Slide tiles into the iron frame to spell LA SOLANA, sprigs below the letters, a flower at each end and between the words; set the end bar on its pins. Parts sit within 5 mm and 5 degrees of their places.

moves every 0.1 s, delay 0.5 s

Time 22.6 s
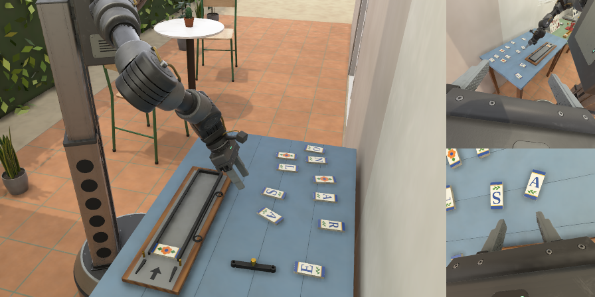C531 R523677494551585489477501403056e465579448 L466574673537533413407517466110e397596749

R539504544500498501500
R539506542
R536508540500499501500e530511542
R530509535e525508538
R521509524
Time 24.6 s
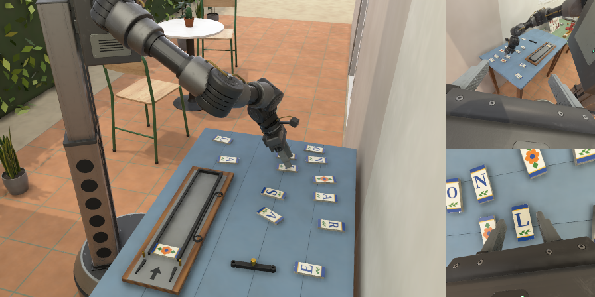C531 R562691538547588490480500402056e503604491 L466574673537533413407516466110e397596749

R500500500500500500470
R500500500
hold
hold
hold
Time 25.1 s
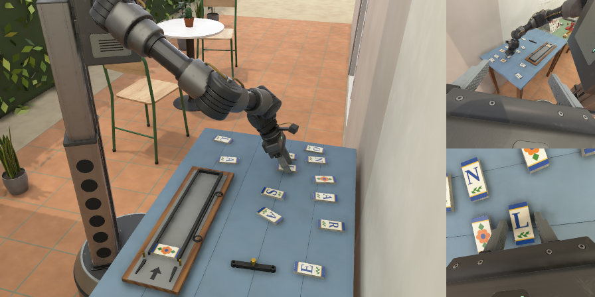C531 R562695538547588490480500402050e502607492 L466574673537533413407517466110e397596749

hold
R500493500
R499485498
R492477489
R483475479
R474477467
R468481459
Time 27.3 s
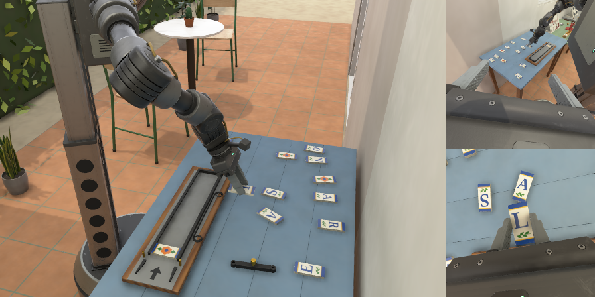C531 R519678482547588489477500403034e463576446 L466574673537533413407516467110e397596749

R463501454500501500500e486484498
R464502454
R464503454500501500500
R462504454500501500500
R463504454500502500500
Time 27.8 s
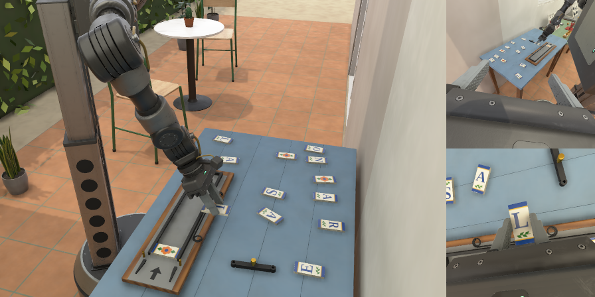C531 R500677459547588488475500403034e451560442 L466574673537533413407517466110e397596749

R464506455
R464508455
R467510459
R471512464
R481512476
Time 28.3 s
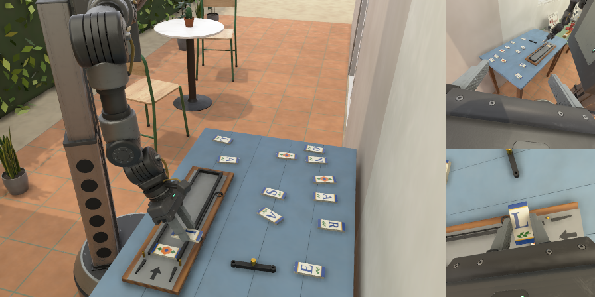C531 R482678436547588488474501403034e446554441 L466574673537533413407516466110e397596749

R489511486
R495507495
R498503499
hold
hold
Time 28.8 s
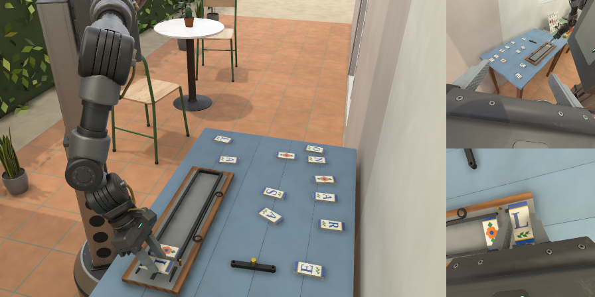C531 R466683415546588488473501404034e448563441 L466574673537533413407517466110e397596749

hold
R500506501
R499511502499501500500
R499513503
R500509501
R501507503
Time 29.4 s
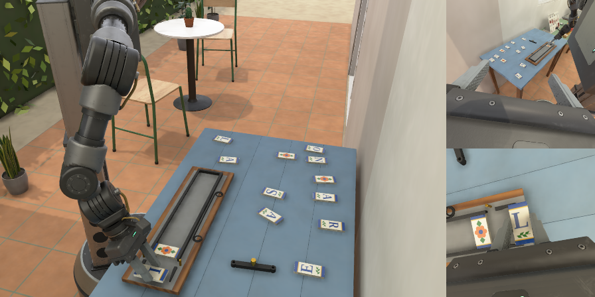C531 R464685413546588487473500404034e449568442 L466574673537533413407517466110e397596749

R501504504500500500510
R502502508500500500508
R504501512
R506500518
R507499522
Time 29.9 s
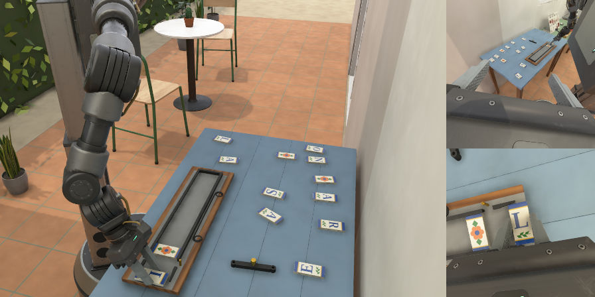C531 R464690414546588486472500404034e449573442 L466574673537533413407516466110e397596749

R508500526
R508499528
R508499528
R508500527
R507501522
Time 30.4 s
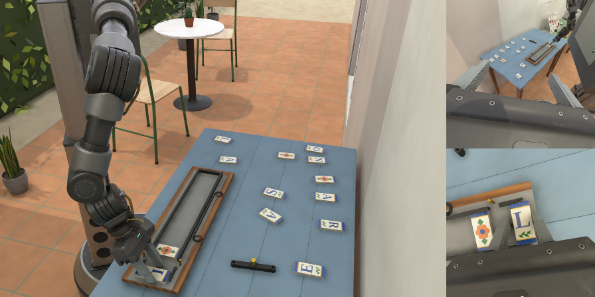C531 R466691418546588486472499404042e450572442 L466574673537533413407517466110e397596749

R505500515
R502500508
hold
hold
hold
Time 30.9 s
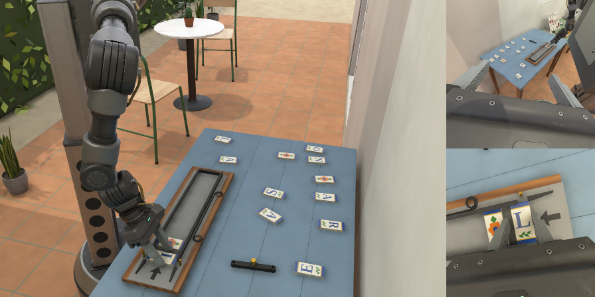C531 R469691432546588486472499404042e450569442 L466574673537533413407517466110e397596749

R500493500
R501486502
R505481513
R509480526500499500514
R514482539
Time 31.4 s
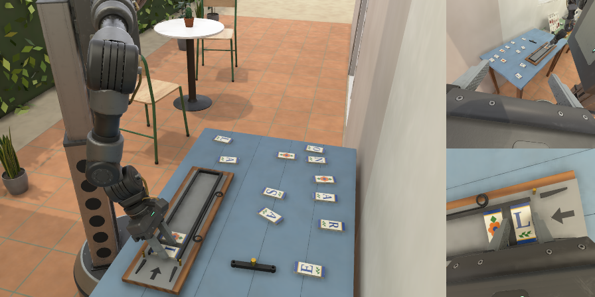C531 R471691436546588486472499404042e450568442 L466574673537533413407517466110e397596749

R518485547501499501500
R520489553501498502500
R520492553501497502500
R519494554501497502500
R519495554501498502500
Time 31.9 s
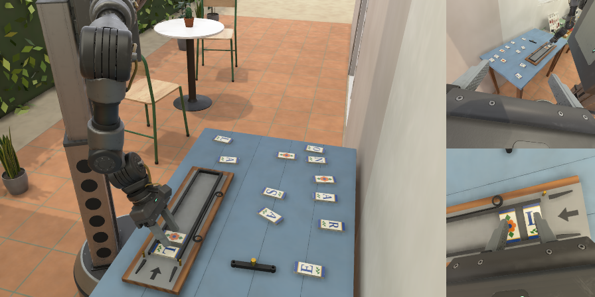C531 R473683443546588486473499404054e448562441 L466574673537533413407517466110e397596749

R519496554501498502500
R520497554501498502500
R520498554501497502500
R520499554501497502500
R518499553501498503500
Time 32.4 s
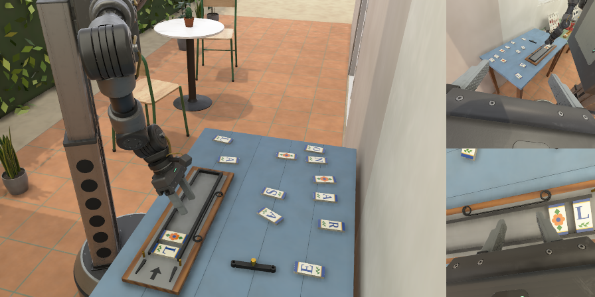C531 R482678469544589489476499403056e449561441 L466574673537533413407516466110e397596749

R517500551501498503500e547535523
R518501550501498502500e567532538
R519501549500498502500e586526556
R520501548499498503500e591520572
R521502549499498503500e584511582
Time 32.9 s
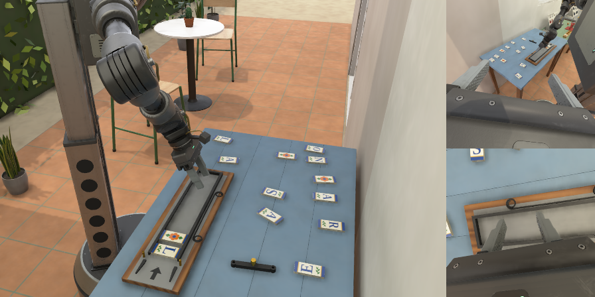C531 R492677496541591492480500402056e457573444 L466574673537533413407517466110e397596749

R520505550499498503500e574499587
R519506551e562492586
R518508547499499502500e541495571
R515510542
R510511531
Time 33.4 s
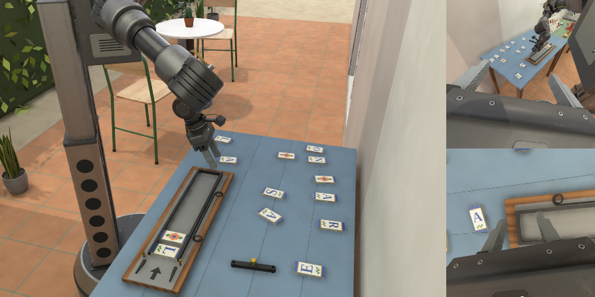C531 R500677522538592496484502401056e490588465 L466574673537533413407516466110e397596749

R506511519
R503508509
R501504503
hold
hold
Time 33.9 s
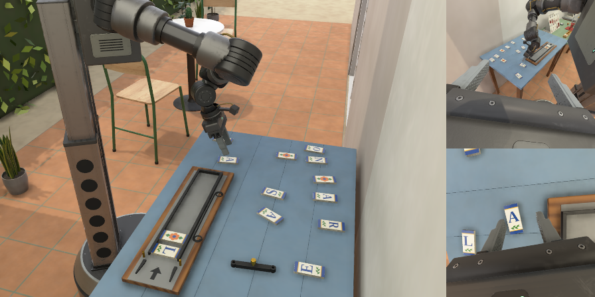C531 R509681546536593496486501401056e515587501 L466574674537533413407516466110e397596749

R501509501499499500500
R501518501
R501525501
R501525500500500501494
R500519500
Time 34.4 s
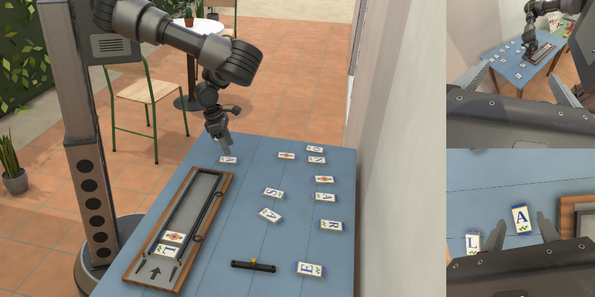C531 R510684549536593496486501401056e516590507 L466574673537533413407517466110e397596749

R499511500
R499505500
hold
R500500500
R500500500500500500470
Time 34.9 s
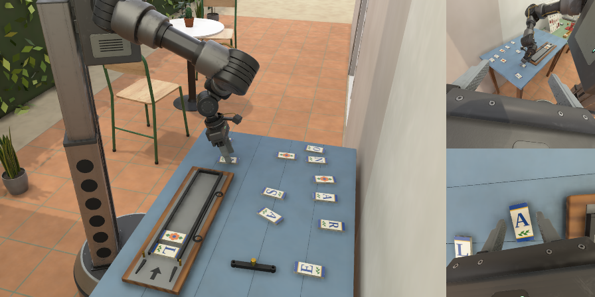C531 R511693550535593495487499401050e514596506 L466574673537533413407516466110e397596749

hold
hold
hold
hold
hold
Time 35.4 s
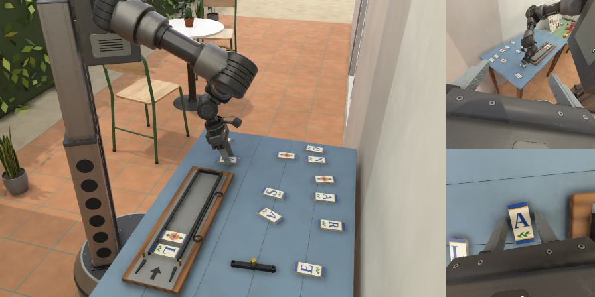C531 R511695550535593495487499401043e513598505 L466574673537533413407517466110e397596749

R500494500
R499486498
R496478488e504483491
R492474476
R487476461
R483480452500501500500
R481485446
R481488446500502500500
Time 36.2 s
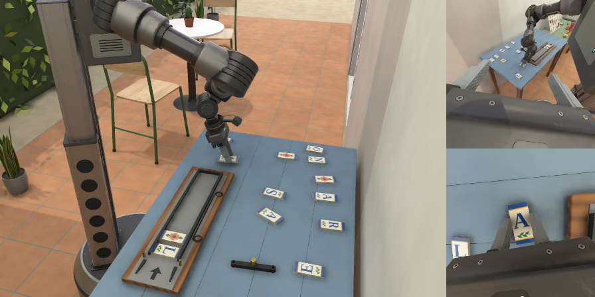C531 R511693550535594495487500401034e513596505 L466574673537533413407516466110e397596749

R480491446500502500500
R480493447501502500500
R481494446501502500500
R482494446501502499500
R482494446
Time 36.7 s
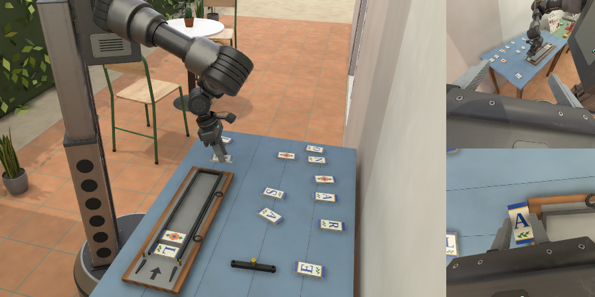C531 R505682531535593495486499401034e506587484 L466574673537533413407516466110e397596749

R482495445500501499500
R482496445500502499500
R482497446
R481498445500502500500e457473490
R481499445500502500500e462478494
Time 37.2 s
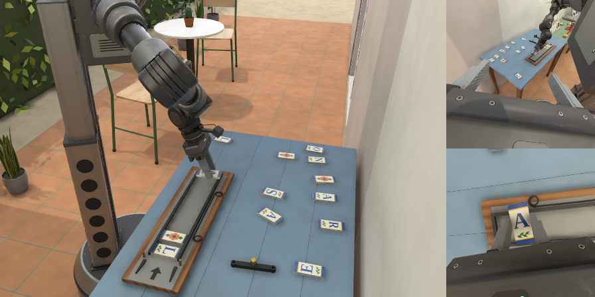C531 R495679504534594493482500402034e472578451 L466574673537533413407517467110e397596749

R480501445500502500500e465480496
R480501445500502500500e474483499
R480502445500502500500e480486500
R481502445500502500500e483487500
R481503446500502500500e487491500
